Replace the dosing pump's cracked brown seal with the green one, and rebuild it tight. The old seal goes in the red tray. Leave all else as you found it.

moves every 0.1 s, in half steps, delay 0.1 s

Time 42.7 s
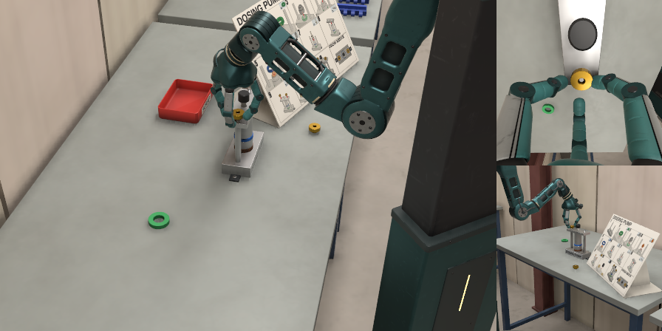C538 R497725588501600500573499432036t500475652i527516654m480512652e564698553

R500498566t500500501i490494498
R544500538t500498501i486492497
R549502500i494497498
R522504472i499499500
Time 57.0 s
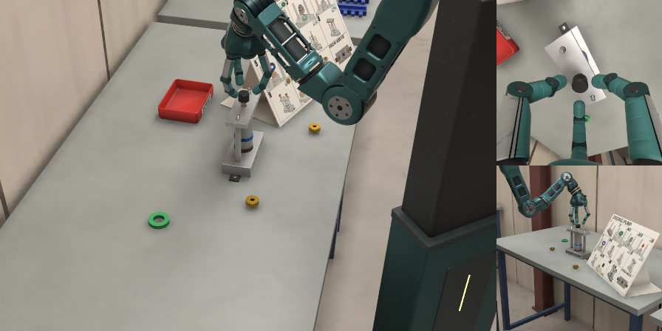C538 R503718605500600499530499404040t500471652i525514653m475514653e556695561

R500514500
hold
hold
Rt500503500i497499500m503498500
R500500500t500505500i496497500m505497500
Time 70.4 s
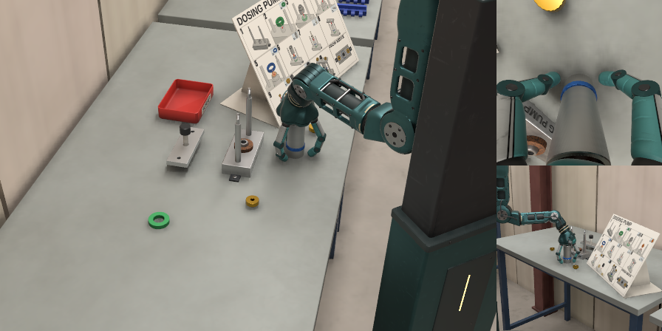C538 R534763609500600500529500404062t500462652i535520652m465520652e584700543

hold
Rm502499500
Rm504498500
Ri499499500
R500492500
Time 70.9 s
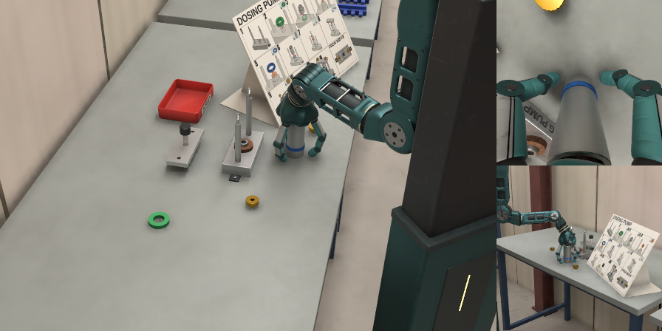C538 R534763609500600500529500404063t500461652i535520652m465520652e583700543

R500480500i498499500m502499500
R500462500
R500442500
R500422500
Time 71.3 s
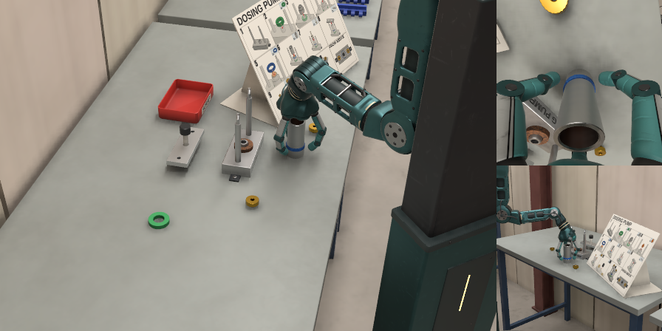C538 R534757609500600500529500404060t500461652i534519652m467519652e584700543

R500406500
R500398500
R500396500
R490404500
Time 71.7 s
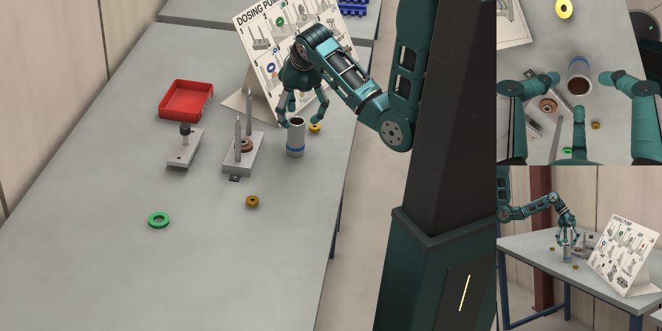C538 R534736609499600501529501404060t500461652i533519652m467519652e582700545

R474418499
R447438495
R418460489
R398478485
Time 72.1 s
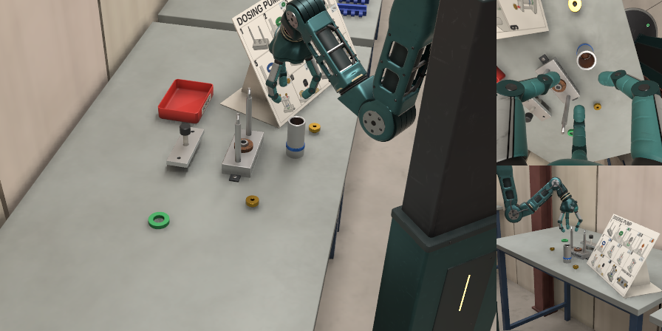C538 R526720608500600501529501404060t500461652i533519652m467519652e574699553

R394492487
R410504489500500500500
R437514493
R466532496
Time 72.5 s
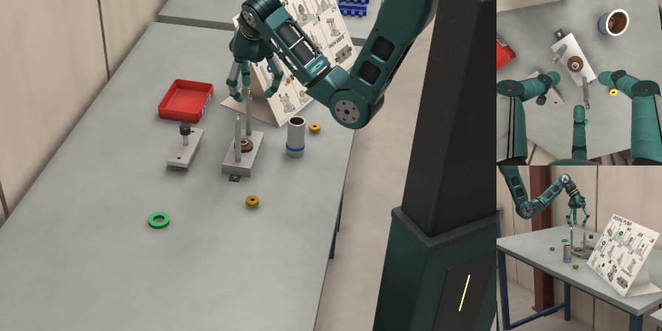C538 R505719605501600500529500404060t500461652i533519652m467519652e560696559

R488552499
R498574499
R501592498
R501596498
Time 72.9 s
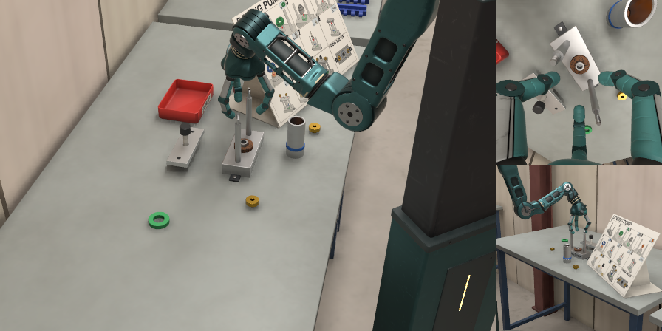C538 R502732605501600500529500404060t500461652i533519652m467519652e561697558

R500590500
R500574500
R503558499
R502540501
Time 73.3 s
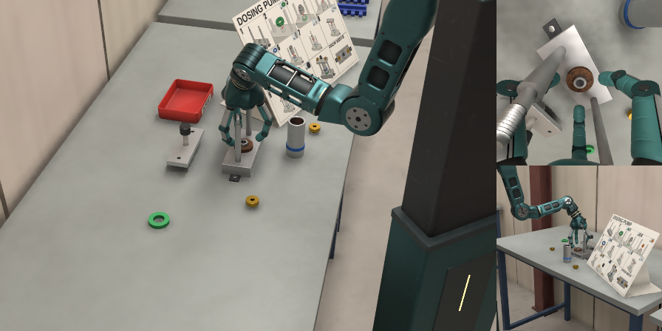C538 R502751605500600500529500404060t500461652i533519652m467519652e564698556

R500524500
R500512500
hold
hold
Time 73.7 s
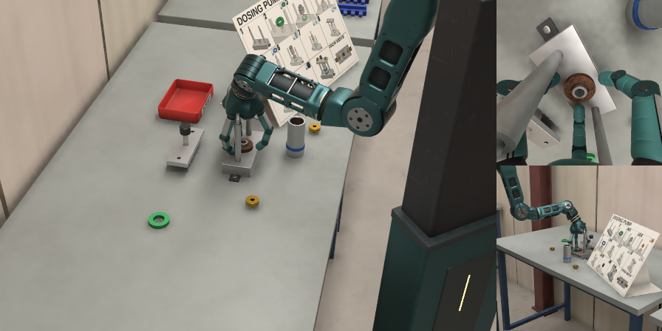C538 R503755605500600500529500404060t500461652i533519652m467519652e565698555

hold
Rt500504500i496498500m504498500
hold
Rt500504500
Rt500504500i496498500m504498500
Rt500504500m504498500
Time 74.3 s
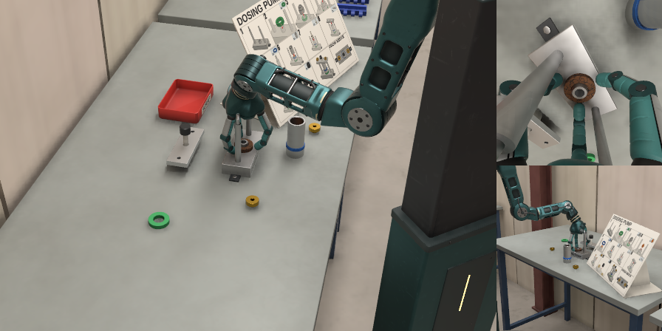C538 R503755605500600500529500404052t500466652i530517652m471517652e565698555

Rt500504500i497498500
Rt500504500i497498500m504498500
Rt500504500i497498500m504498500
Rt500499500i501500500m500500501
Rt500504499i494497498m506497498
Rt500509497i488493496m512493495
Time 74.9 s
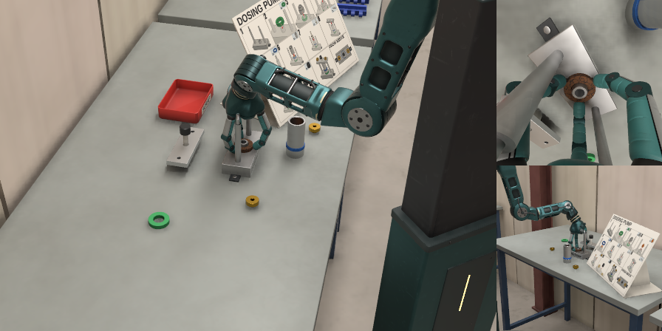C538 R503755605500600500529500404044t500470652i527515652m474515653e565698555

Rt500513495i483490493m517490492
R500492500
R500480500
R500462500m515492494
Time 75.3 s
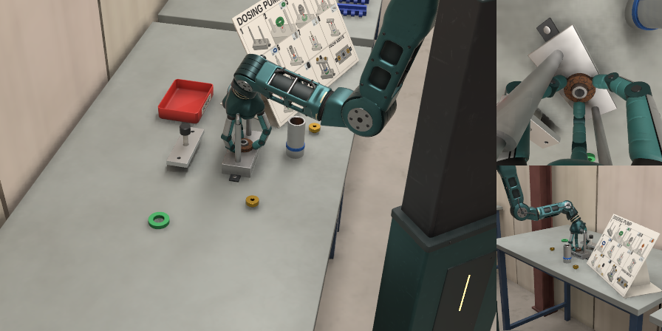C538 R503755605500600500529500404040t500472652i526515652m476514652e565698555

R500442500t500511496
R494432505
R484432513
R468436524
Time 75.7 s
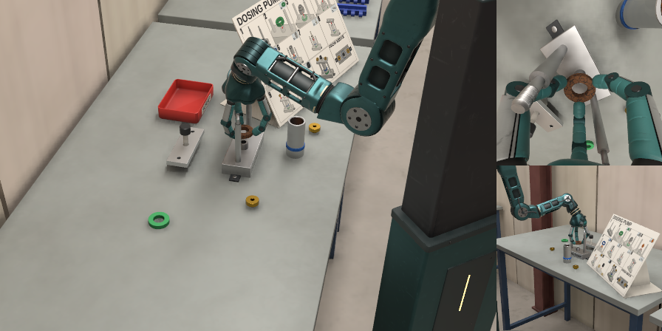C538 R503745605500600501529501404040t500472652i526515652m476514652e564698556

R449442538
R437448549
R431452554500502500500
R432456552
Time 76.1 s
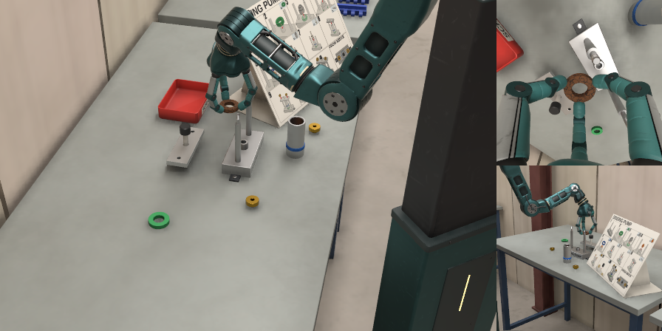C538 R492730613500600500529500404040t500472652i526515652m476514652e551693564

R436458550500502500500
R446460543
R462464530
R479474517
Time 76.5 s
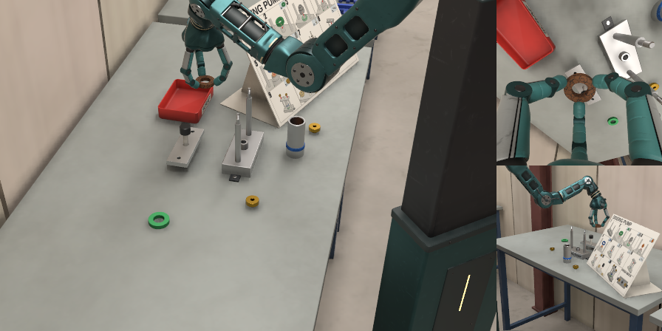C538 R478721624500600500528500404040t500472652i526515652m476514652e537683574

hold
hold
hold
R500500500
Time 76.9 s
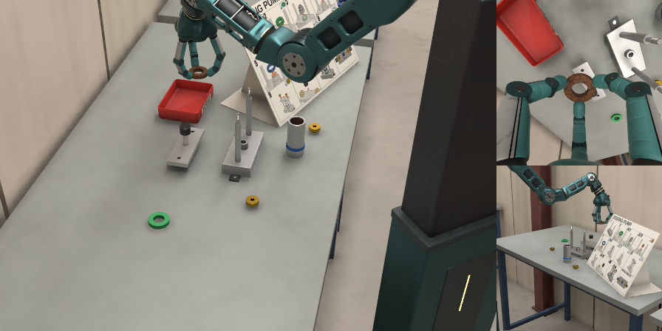C538 R476718626500600500528500404040t500472652i526515652m476514652e534680576

B504500500
B515500500
B531500499
B544500497
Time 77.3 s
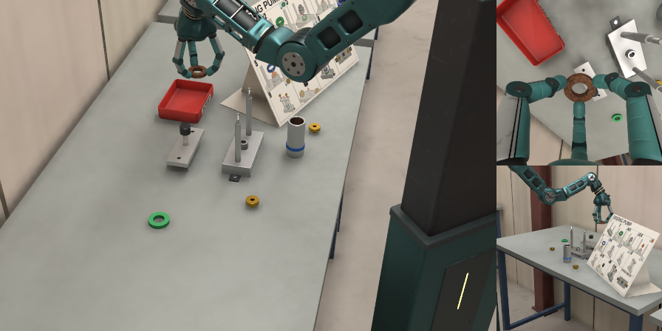C538 R474717627500600501528501404040t500472652i526515652m476514652e532680578

B551500497
B553500497
B549499497
B538499498
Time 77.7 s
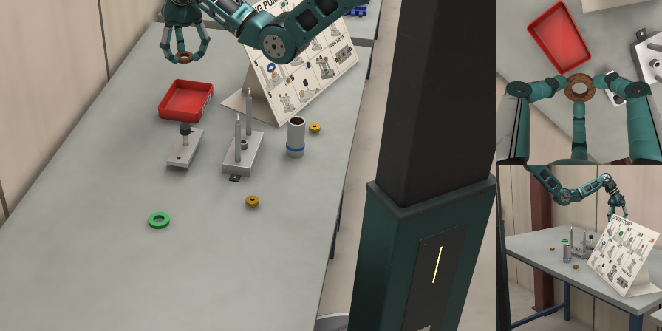C538 R464718648500600500528500404040t500472652i526515652m476514652e523680597

B524500501
hold
hold
hold
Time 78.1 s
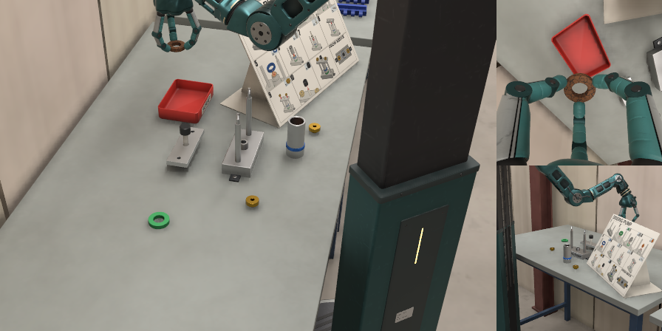C538 R460718659500600500527500404040t500472652i526515652m476514652e518680608

hold
hold
hold
hold
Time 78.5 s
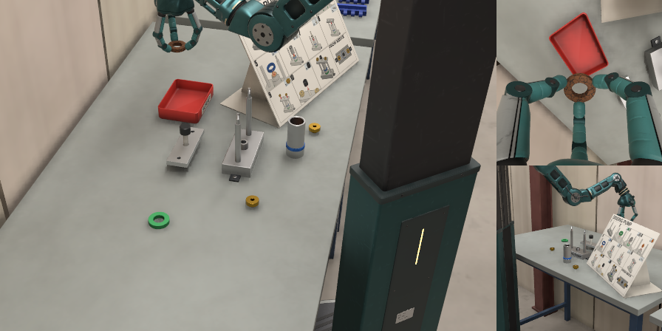C538 R460718657500600500527500404040t500472652i526515652m476514652e518680607

hold
hold
hold
R500502500
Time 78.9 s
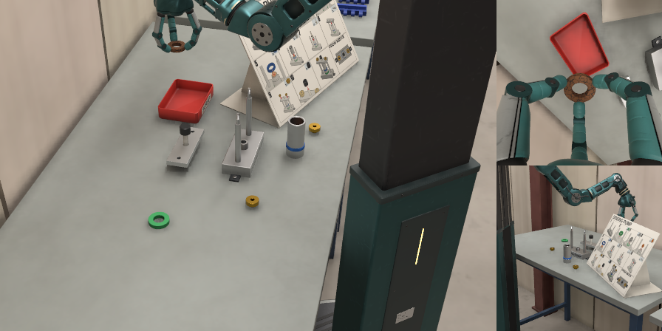C538 R460718657500600500527500404040t500472652i526515652m476514652e518680607

R499514502e500514500
R499528502e500528500
R500536500e500536500
R500530500e500532500
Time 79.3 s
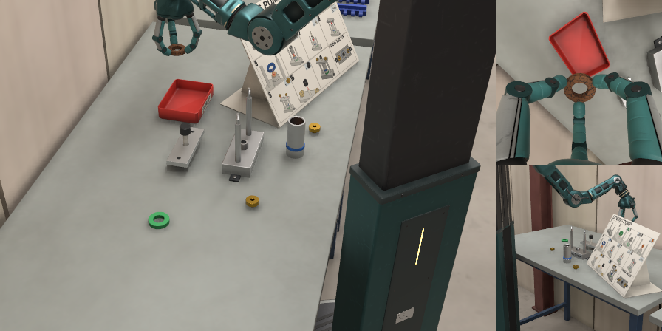C538 R460721658500600500527500404040t500472652i526515652m476514652e518683607

R500516500e500520500
R500504500
hold
hold
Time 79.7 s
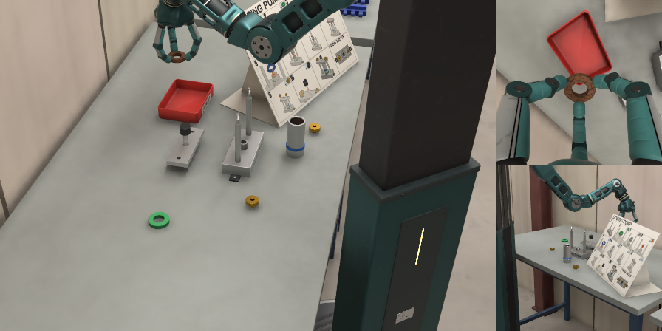C538 R460725658500600500527500404040t500472652i526515652m476514652e518687607

hold
R502508501
R502520501
R502536504
R501550506
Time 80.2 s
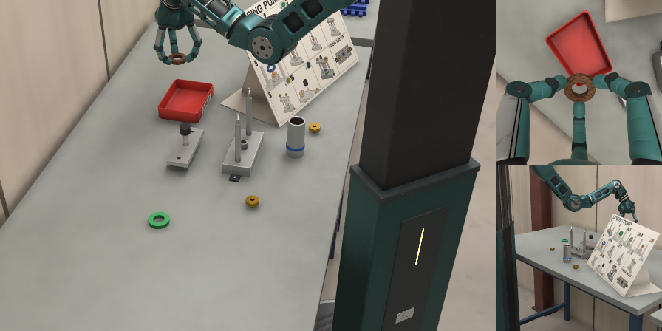C538 R460727658500600500527500404040t500472652i526515652m476514652e519688607

R501562506
R504572505
R504574505i485490493m515493494
R501574506i485490493m515493494
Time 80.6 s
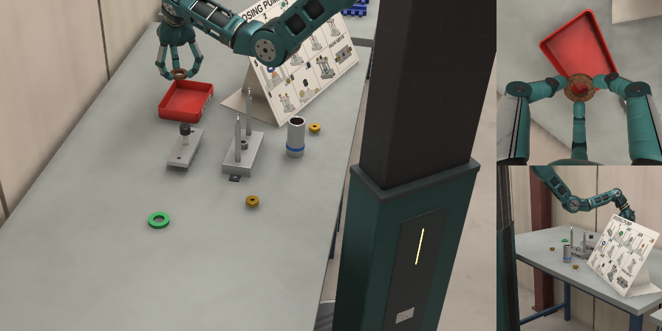C538 R461741659500600500527500404040t500472652i526515652m476514652e521689606

R501570506i485490493m515493494
R501566506i485490493m515493494
R502552504i485490493m515493494
R501536503i485490493m515493494
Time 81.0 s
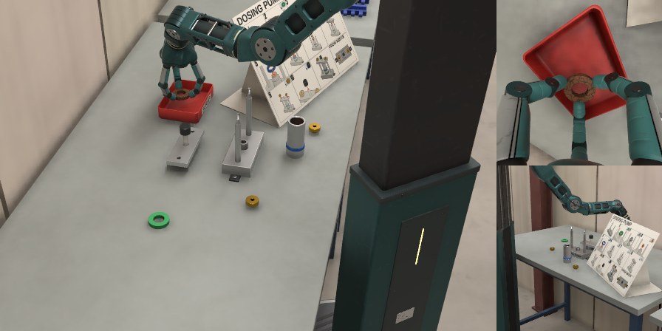C538 R461756660500600500527500404040t500472652i525515652m476514652e520688607

R501520503i485490493m515493494
R502510501i485490493m515493494
R500506500i485490493m515493494
R500502500i485490493m515493494
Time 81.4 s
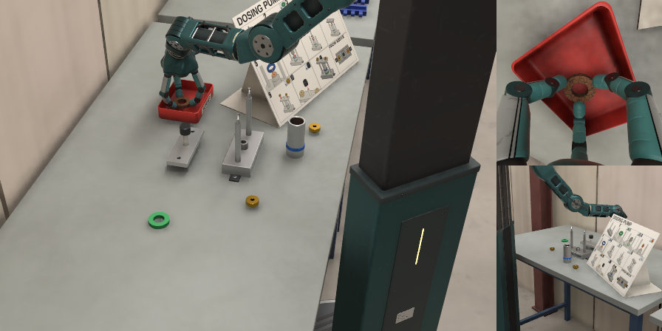C538 R461762661500600500527500404040t500472652i525515652m476514652e519687608

Ri485490493m515493494
Ri485490493m515493494
Rt500508497i489492495m511494495
Rt500503499i496497499m504498499
Rt500499500i501500500m499500500
Rt500499500m499501500
Rt500498500i501501500m499501500
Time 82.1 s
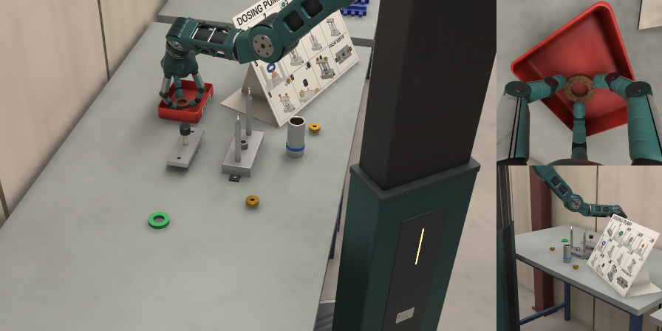C538 R461762661500600500527500404044t500470652i527516652m474515652e519687608

Rt500498500i502501500m498501500
Rt500496500i503502500m497502500
Rt500497500i503502500m496502500
Ri503502500
hold
Ri502501500m498501500
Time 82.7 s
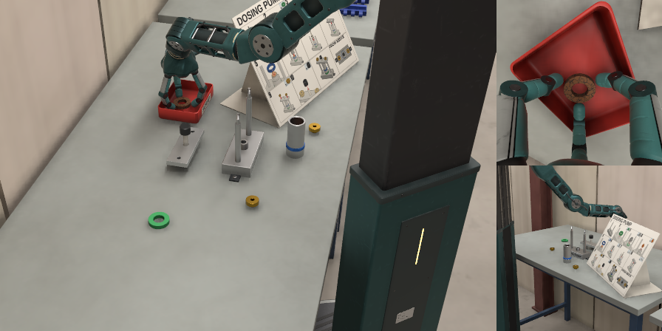C538 R461762661500600500527500404052t500466652i530517652m471517652e519687608

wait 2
R500488500t500498500i503502500m496502500
R500470500i504502501m496502501
R501450496t500497501i501501501m498501501
R498436489500498500500
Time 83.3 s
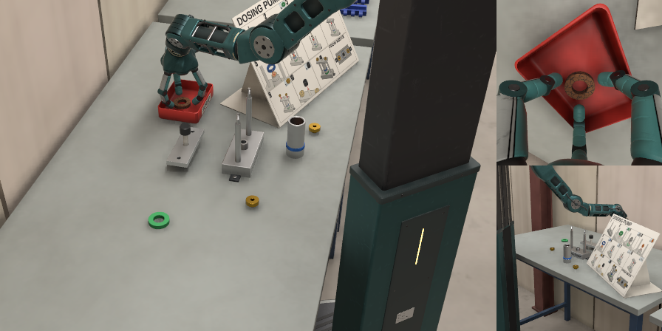C538 R461759661500600500527500404057t500465652i533519652m468519652e520688608

R493432464498496499500
R489436439498494499500
R484452418500492500500
R480470406500492500500
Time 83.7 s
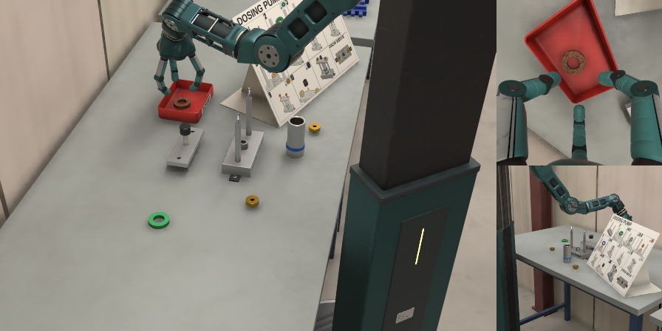C538 R460745653500600500530500405059t500463653i533519653m467519653e522692603

R481484401499492497500
R482492403498492499500
R482498403498492499500
R481502404498492499500
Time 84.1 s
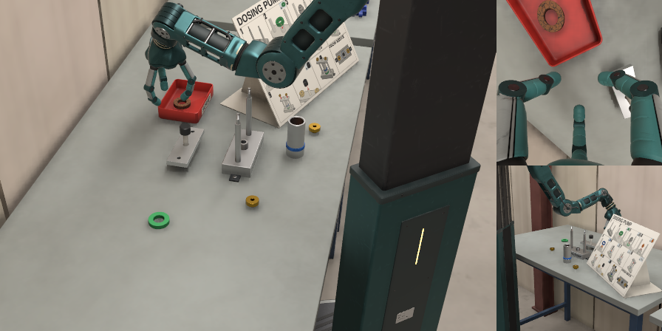C538 R456740632500600501536501407059t500463653i533519653m467519653e523695593

R480506403498492499500
R481508401500492500500
R481514401500492500500
R481524401498492499500
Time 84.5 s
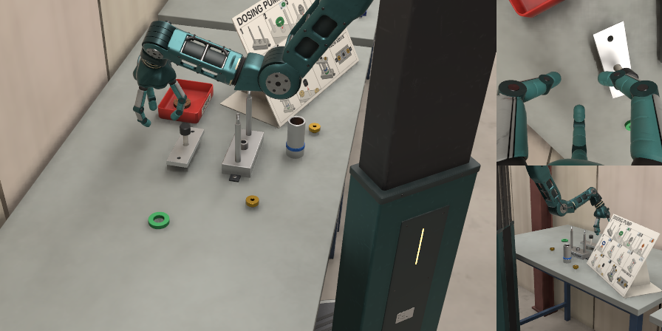C538 R451741611500600501541501409059t500463653i533519653m467519653e523696584

R481532401497490501500
R480536403499490502500
R482542407500492500500
R484546411498494499500
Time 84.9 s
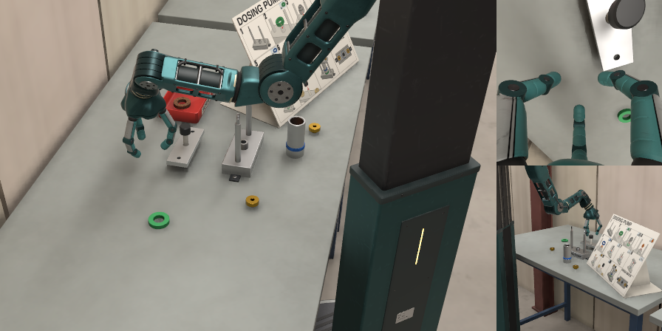C538 R447748589500600500548500412059t500463653i533519653m467519653e521695576

R486548432497494501500
R491544457499496502500
R496528481
R499508494
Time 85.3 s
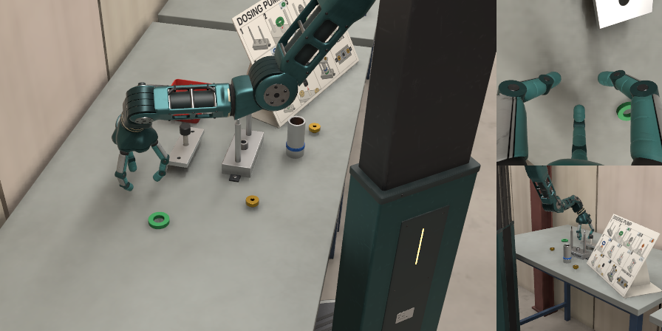C538 R444758574501600500551500414059t500463653i533519653m467519653e517693570

hold
hold
hold
hold
